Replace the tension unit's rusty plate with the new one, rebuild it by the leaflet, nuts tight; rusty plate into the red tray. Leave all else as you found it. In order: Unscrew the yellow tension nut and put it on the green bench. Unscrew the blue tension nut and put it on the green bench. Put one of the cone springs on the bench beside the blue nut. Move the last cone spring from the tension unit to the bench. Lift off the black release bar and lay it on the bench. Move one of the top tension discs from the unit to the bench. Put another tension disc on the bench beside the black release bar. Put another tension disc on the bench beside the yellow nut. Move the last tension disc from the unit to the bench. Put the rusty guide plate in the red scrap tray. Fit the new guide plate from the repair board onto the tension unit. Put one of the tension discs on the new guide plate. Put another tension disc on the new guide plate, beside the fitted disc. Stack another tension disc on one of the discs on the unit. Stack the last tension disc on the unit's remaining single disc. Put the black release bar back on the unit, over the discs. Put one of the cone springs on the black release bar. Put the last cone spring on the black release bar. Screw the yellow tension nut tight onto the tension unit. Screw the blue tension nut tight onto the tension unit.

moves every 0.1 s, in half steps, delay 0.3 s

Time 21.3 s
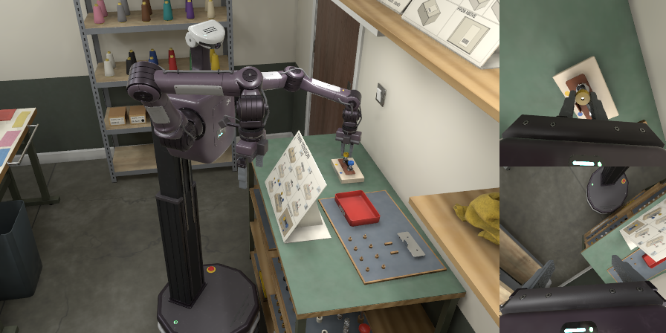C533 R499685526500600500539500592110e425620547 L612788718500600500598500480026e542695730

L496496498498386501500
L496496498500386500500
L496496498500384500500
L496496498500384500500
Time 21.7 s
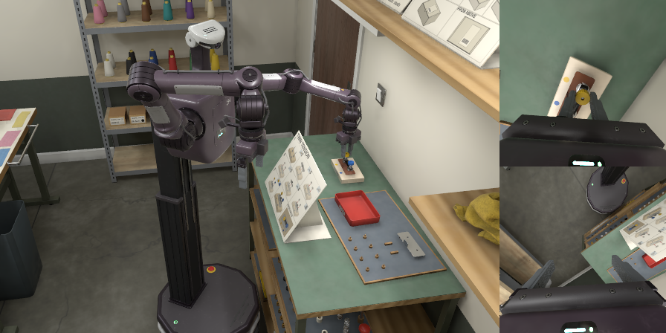C533 R499685526500600500539500592110e425620546 L612788718500600500578500563027e542697729

L496496498498384501500
L496496498498392501510
L496496498500434500507
L496496498500478500500
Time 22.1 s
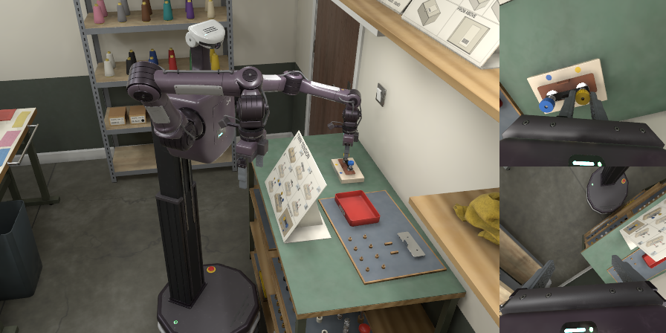C533 R499685526500600500539500592110e425620546 L612788718500600500500500600026e541700729

hold
L496498498500500500500
hold
L497498500
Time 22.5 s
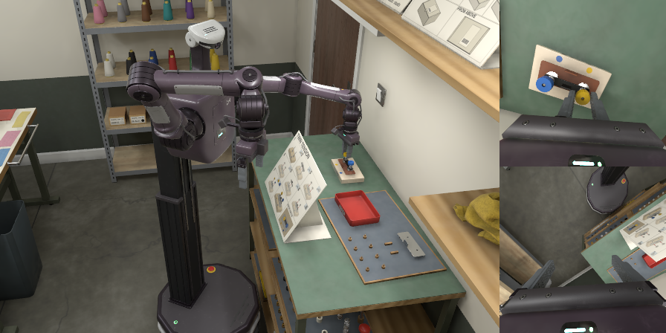C533 R499685526500600500539500592110e425620546 L612788718500600500461500592036e541700729

hold
hold
hold
hold
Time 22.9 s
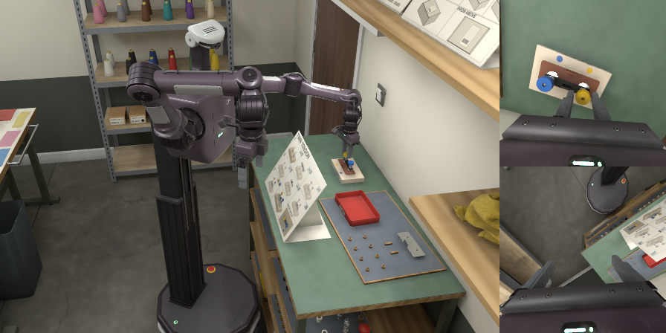C533 R499685526500600500539500592110e425620546 L612788718500600500461500592034e542700729

L496498498500548500500
L497498500500598500500
L497496500499614498500
L497496500499616498500e506484498
L496498498500616500500
L497498497502616499500
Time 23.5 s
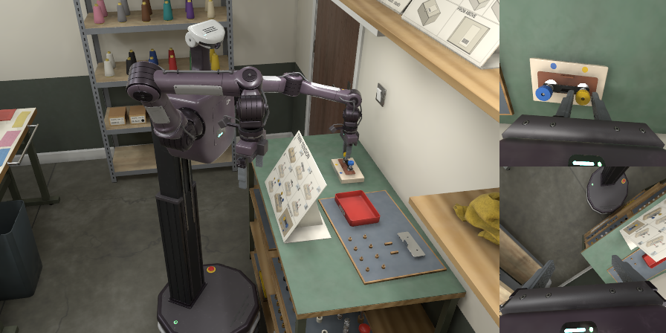C533 R499685526500600500539500592110e425620546 L612788718499600500496500600034e542700728

L496498498502616499500
L496496501500616500500
L497496500500614500500
L497498500500614500500
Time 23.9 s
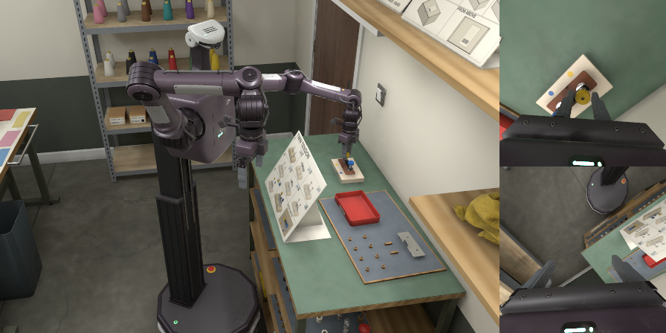C533 R499685526500600500539500592110e425620546 L612788718500600500575500566034e542697729

L496498498500616500500
L496498498500616500500e505484493
L497498500499616498500
L499496498499614498500
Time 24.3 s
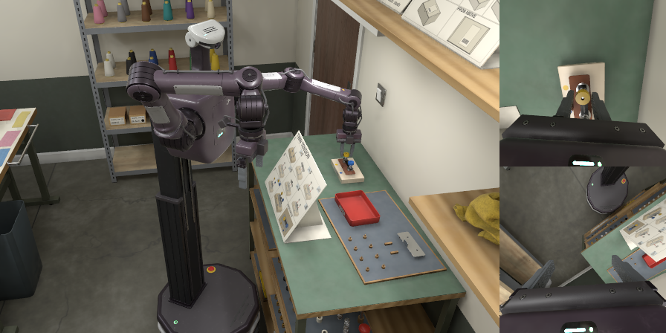C533 R499685526500600500539500592110e425620546 L612788718500600500599500484034e543695729

L496498498500614500500
L497498500500616500500
L497498500500616500500
L499496498499616498500
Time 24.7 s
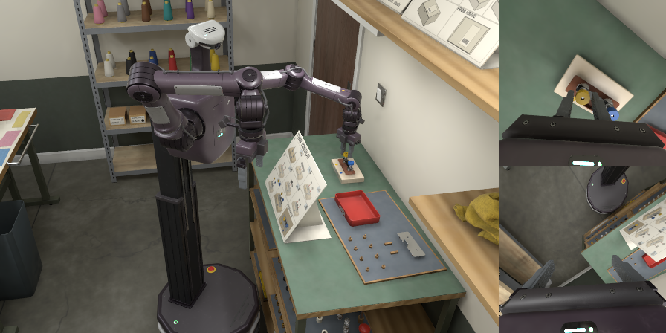C533 R499685526500600500539500592110e425620547 L612788718500600500551500414034e543692729

L496498498499616498500
L496498498500616500500e508482488
L497496500502616499500
L497496500500616500500
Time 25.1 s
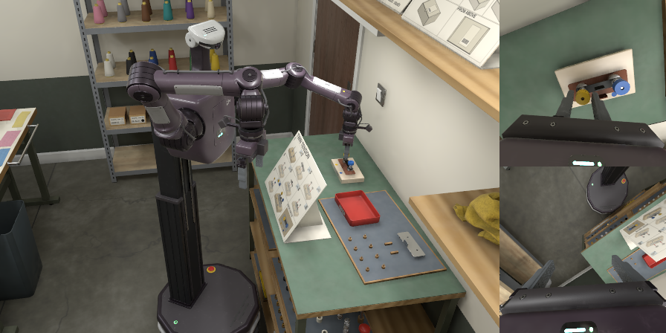C533 R499685526500600500539500592110e425620547 L612788718500600500465500406034e544689728

L496498501500614500500
L497498500499606498488
L496496498500566500500
L497496500500522500500
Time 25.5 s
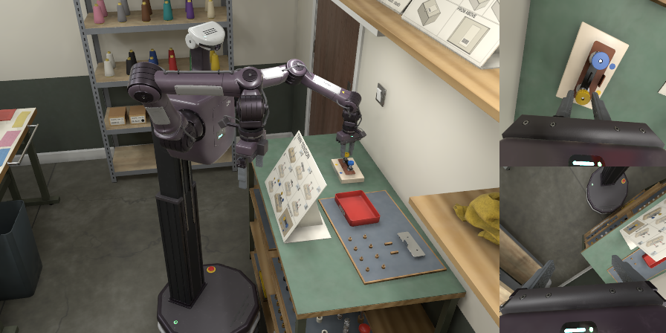C533 R499685526500600500539500592110e425621547 L612788718500600500402500479034e545684727

hold
L497500500500500500500
hold
L497500500500492500494
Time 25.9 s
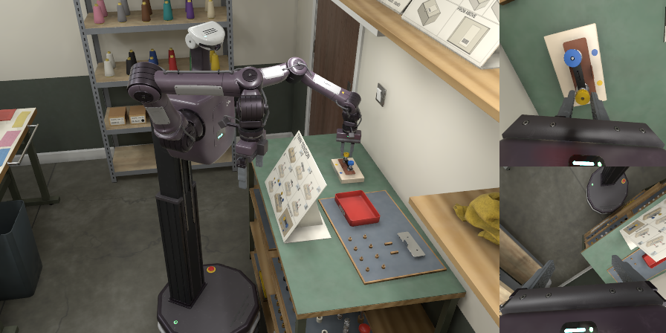C533 R498685526500600500539500592110e425621547 L612788718500600500402500519027e545683727

L497500500500450500500
L497500500500406500500
L497498500500388500500
L497498500500384500500
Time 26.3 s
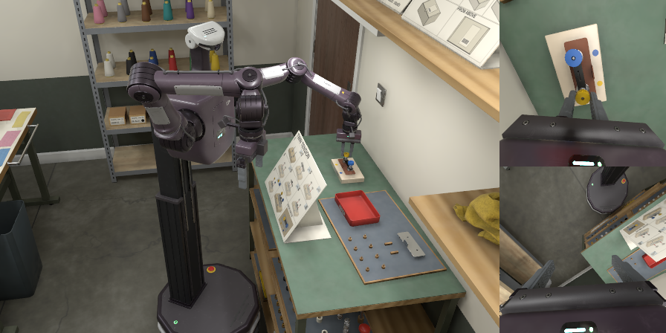C533 R498685526500600500539500592110e425621547 L612788718500600500401500512027e545683727

L497498500500384500500
L494498500500384500500
L496498498500384500500e503514495
L496498498500384500500
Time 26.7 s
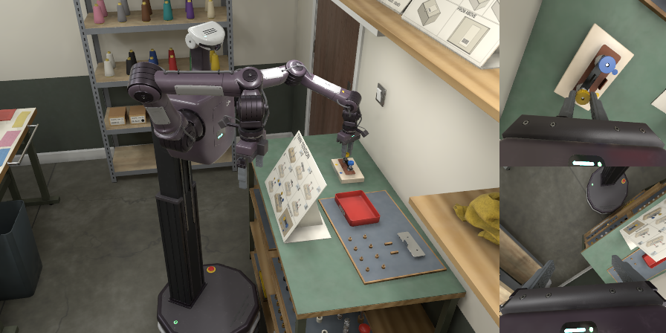C533 R499685526500600500539500592110e425621547 L612788718500600500425500434027e544687728

L496498498500384500500
L496498498500384500500
L496498498500384500500
L496498498500384500500
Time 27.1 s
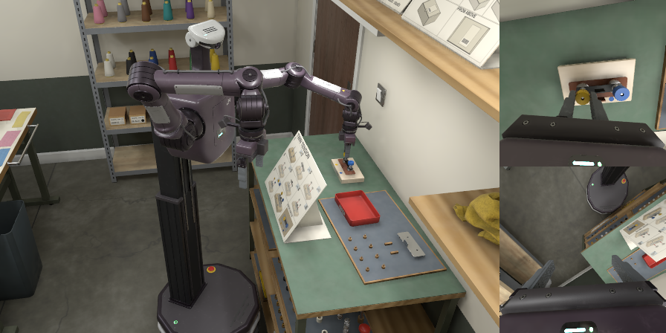C533 R499685526500600500539500592110e425620547 L612788718500600500504500400027e544690729

L496498498500386500500
L496498498500386500500
L496498498500384500500e503508492
L496498498500384500500
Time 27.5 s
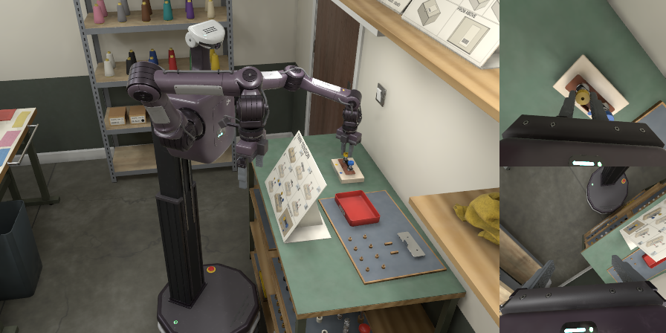C533 R499685526500600500539500592110e425620547 L612788718500600500586500449027e543694729

L496498498500384500500
L496498498500384500500
L497498497499384498500
L497498497499384498500
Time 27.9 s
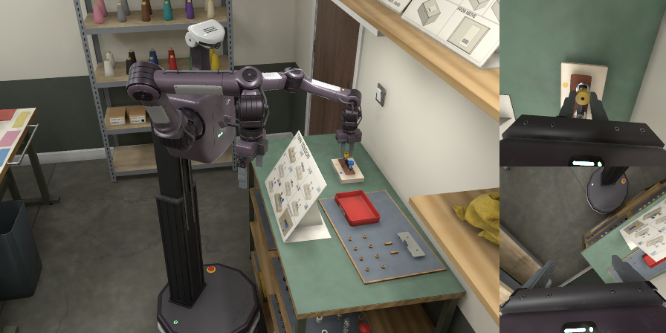C533 R499685526500600500539500592110e425620546 L612788718500600500594500534027e542696729

L497498497500384500500
L497498497500384500500
L499498498500386500500e503506492
L497498500499394498510
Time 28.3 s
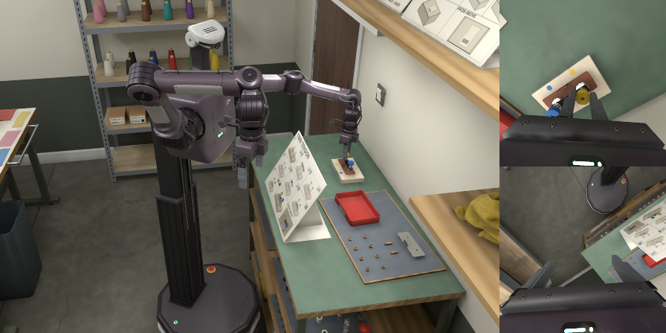C533 R498685526500600500539500592110e425620546 L612788718500600500532500595027e542699729

L497498500499434498506
L497498500500476500500
hold
hold
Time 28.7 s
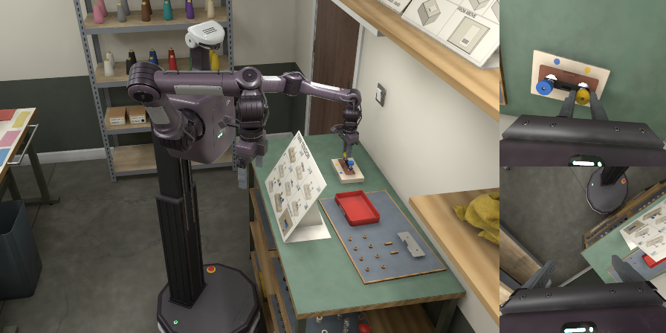C533 R498685526500600500539500592110e425621547 L612787718500600500462500593027e541700729

hold
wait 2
L496498498500550500500
L496498498500598500500
L499498498499614498500
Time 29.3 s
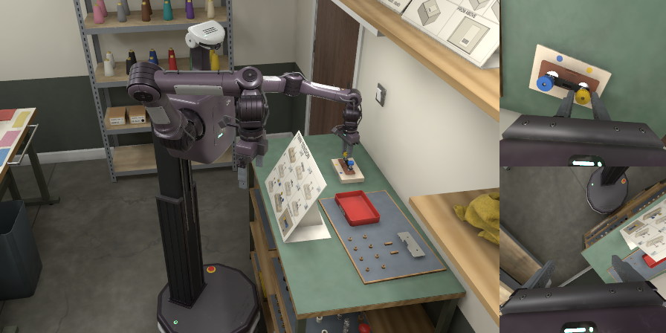C533 R499685526500600500539500592110e425621547 L612788718500600500461500592033e542700729

L499496498499616498500
L497496500502616499500
L494498500502616499500
L496498498500616500500e506484492
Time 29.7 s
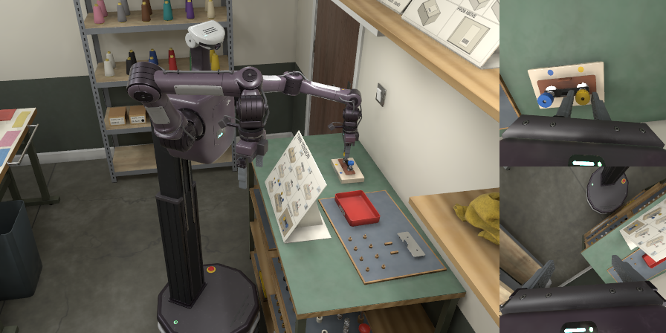C533 R499685526500600500539500592110e425621547 L612788718500600499529501596033e542698729

L497498500500614500500
L497496500500614500500
L496498498500616500500
L496498498500616500500
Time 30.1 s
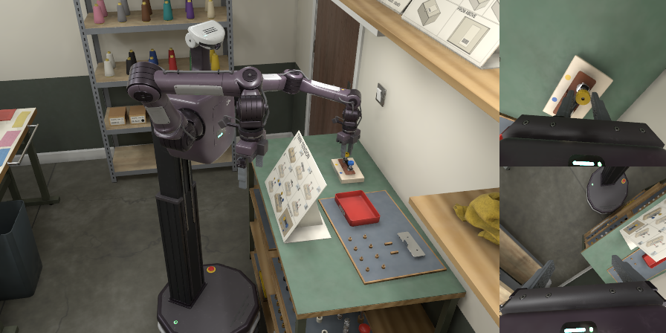C533 R499685526500600500539500592110e425620547 L612788718500600500592500538033e543695729

L497498500499616498500
L497498500500616497500
L497496500502614499500
L497496500500614500500e511484488
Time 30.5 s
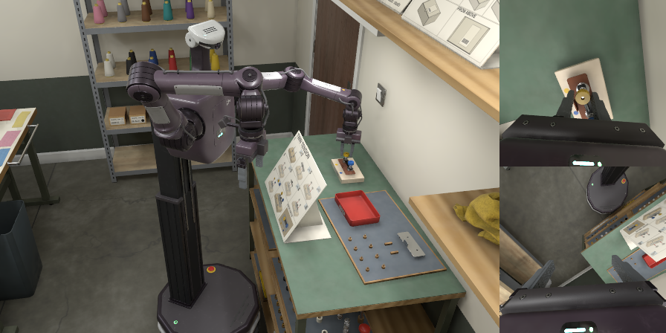C533 R499685526500600500539500592110e425620547 L612788718499600500588500453033e543693729

L499498498500616500500
L496498498500616500500
L496498498500616500500
L497496500499614498500
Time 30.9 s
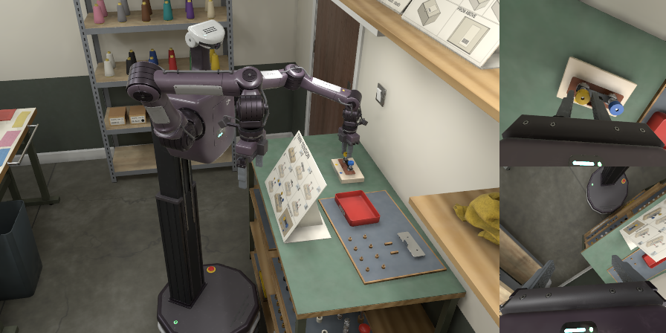C533 R498685526500600500539500592110e425620547 L612788718500600500520500402033e544690728

L496498498499616498500
L497498500500616500500
L497496500500614500500
L496496498500614500500
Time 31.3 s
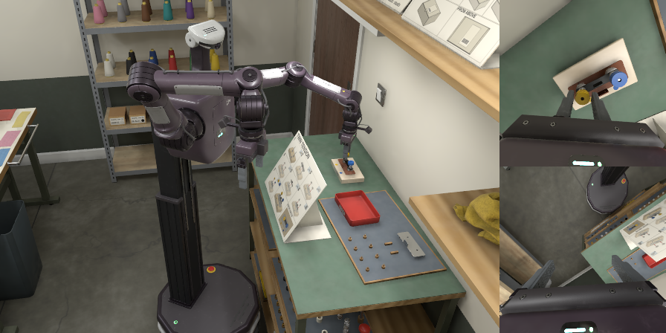C533 R499685526500600500539500592110e425620547 L612788718500600500445500416033e544688728

L496498498500608500488e509482486
L497498500500568500500
hold
hold
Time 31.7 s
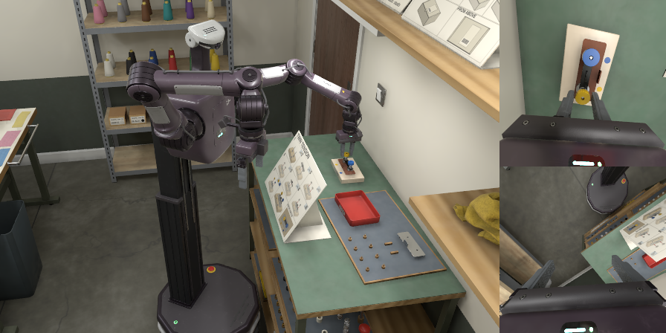C533 R499685526500600500539500592110e425620547 L612788718500600500400500499033e545684727

hold
hold
L496498498500492500500
L496498498500452500500
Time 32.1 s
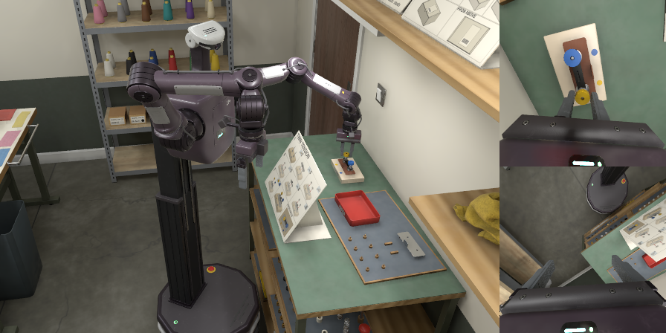C533 R499685526500600500539500592110e425621547 L612788718500600500402500519027e545683727

L496498498500408500500
L497498500500388500500
L497498500500384500500
L497498500500384500500
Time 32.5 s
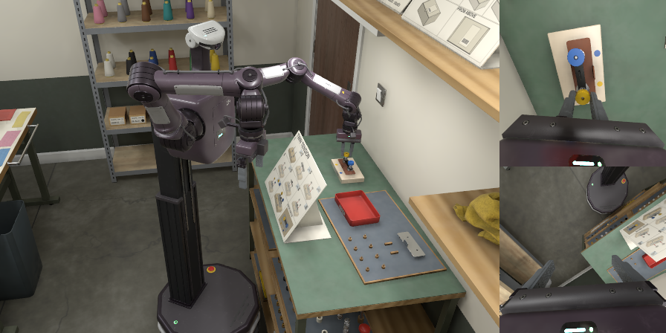C533 R499685526500600500539500592110e425621547 L612788718500600500400500503027e545684727

L496498498500384500500
L496498498500384500500
L496498498500386500500
L496498498500384500500
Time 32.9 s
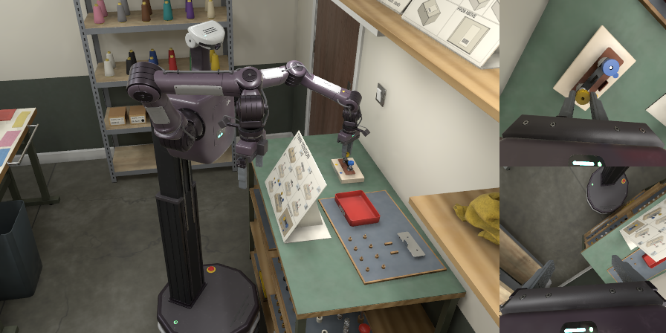C533 R498685526500600500539500592110e425621547 L612787718500600500442500419027e544688728

L496498498500384500500e505506493
L496498498500384500500
L496498498500384500500
L496498498500386500500
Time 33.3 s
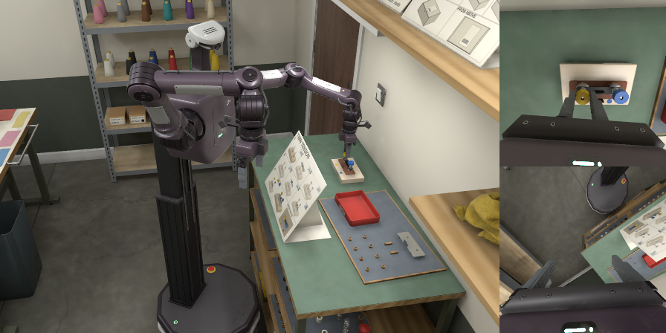C533 R499685526500600500539500592110e425620547 L612787718500600500526500404027e543691729

L496498498500384500500
L496498498500384500500
L496498498500384500500
L496498498498384501500
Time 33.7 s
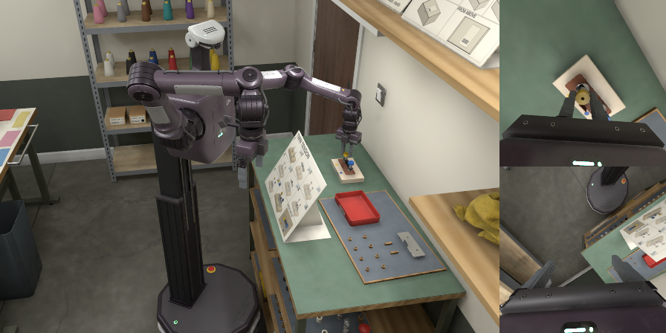C533 R499685526500600500539500592110e425620547 L612787718500600500586500449027e543693730

L496496498498384501500
L496496498500386500500
L496496498500386500500
L496496498500384500500
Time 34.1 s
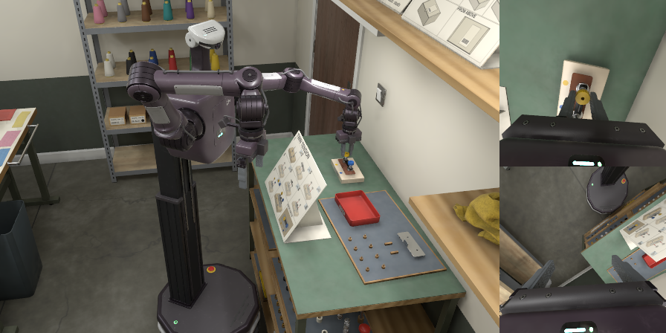C533 R499685526500600500539500592110e425620547 L612787718500600500594500535027e542696730

L496496498500384500500
L496496498500384500500e505506490
L496496498500392500510
L496496498500434500506
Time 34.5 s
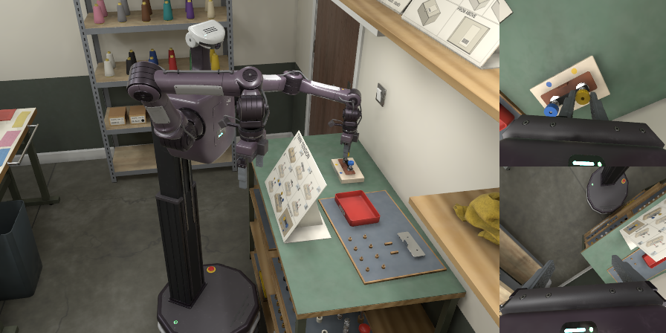C533 R499685526500600500539500592110e425620547 L612787718500600500533500594027e542699730

L496496498500478500500
hold
hold
L497498500
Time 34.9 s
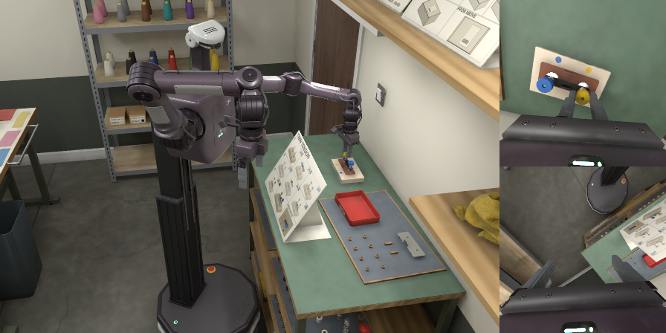C533 R499685526500600500539500592110e425620547 L612787718500600500461500592029e541700729

hold
hold
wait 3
L496498498499548498500
L496498498499598498500
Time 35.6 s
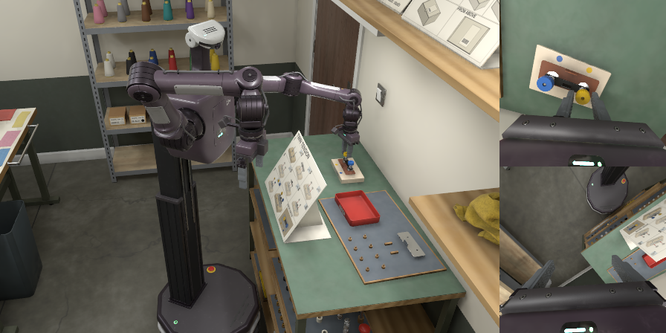C533 R499685526500600500539500592110e425620547 L612787718500600500461500592033e542700729

L497498500500614500500
L497498500500614500500
L497496497500614500500
L497496500502616499500
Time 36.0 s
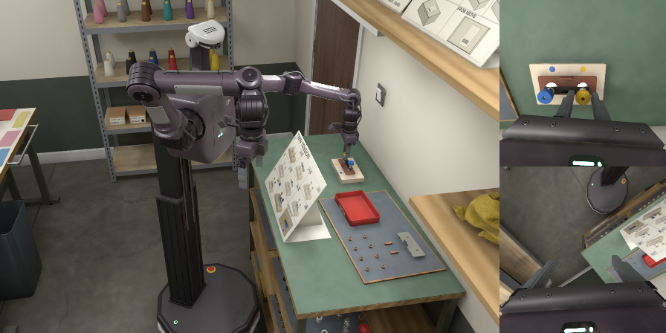C533 R499685526500600500539500592110e425620547 L612787718500600500508500600033e541699730

L497498500502616499500e506484495
L497498500500616500500
L496496498500616500500
L496498498499616498500
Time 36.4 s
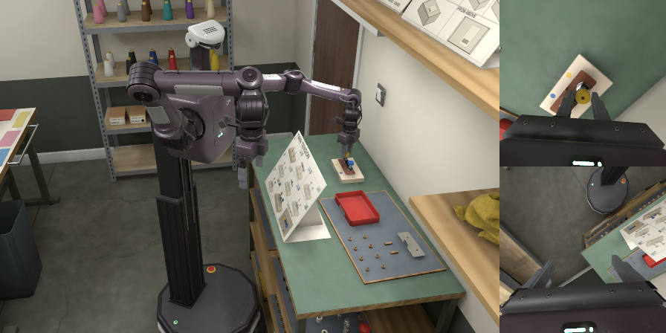C533 R499685526500600500539500592110e425620547 L612787718500600500588500548033e542696729

L497498500499614498500
L497496500502614499500
L497498500502616499500
L497498500500616500500
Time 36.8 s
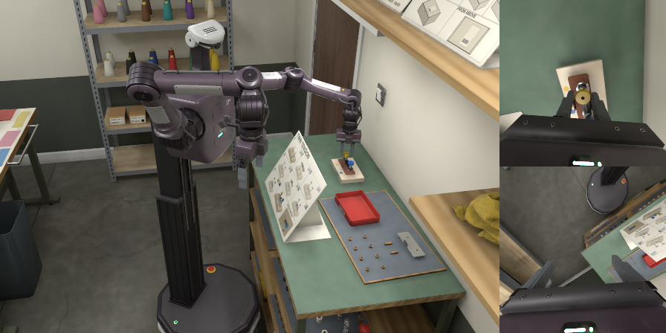C533 R499685526500600500539500592110e425620547 L612787718500600499593500463033e543694729

L496498498500616500500e508484491
L497496497500616500500
L497496500500614500500
L497498500499614498500
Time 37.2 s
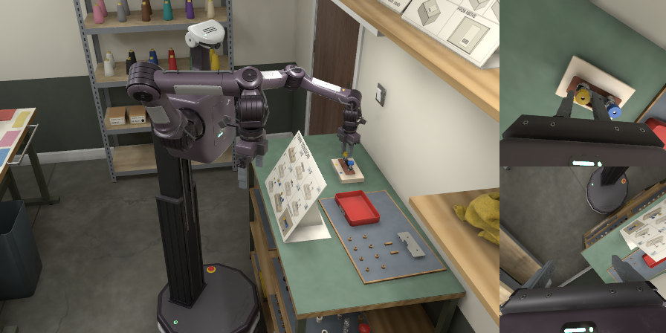C533 R499685526500600500539500592110e425620547 L612787718500600500541500409033e543692729

L496498498499616498500
L496498498500616500500
L497496500502614499500
L497498500500616500500
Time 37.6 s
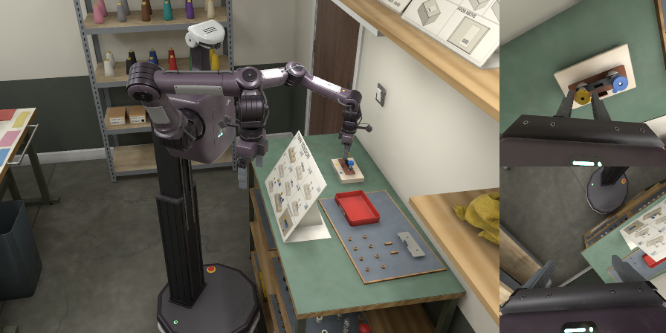C533 R499685526500600500539500592110e425620547 L612787718500600499445500416033e544688729

L497498500500616500500e511480485
L499496498499606498488
L497496500500566500500
L494498500500524500500
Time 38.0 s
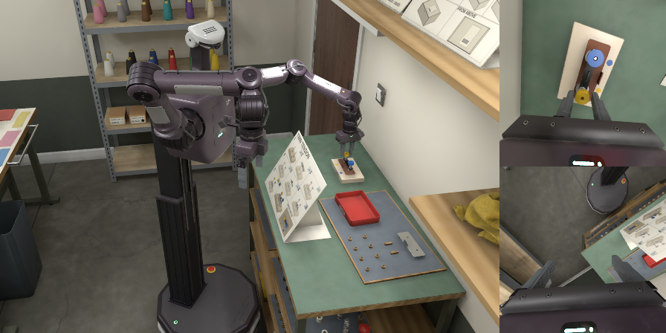C533 R499685526500600500539500592110e425620547 L612787718500600500402500478033e544686728

hold
L497498500500490500500
L497498500500450500500
L497498500500406500500
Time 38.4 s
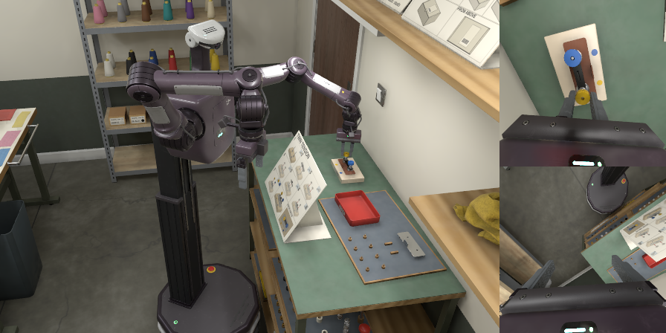C533 R499685526500600500539500592110e425620547 L612787718500600500402500519027e545683727

L497498500500388500500
L497498500500386500500
L496498498500384500500
L496498498500384500500
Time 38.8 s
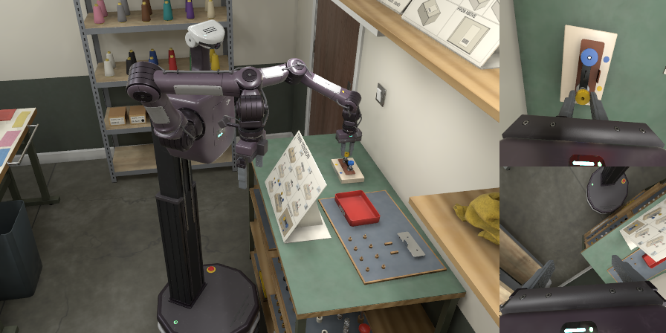C533 R498685526500600500539500592110e425620547 L612787718500600500408500461027e544685728

L496498498500384500500
L496498498500384500500
L496498498500386500500
L496498498498386501500
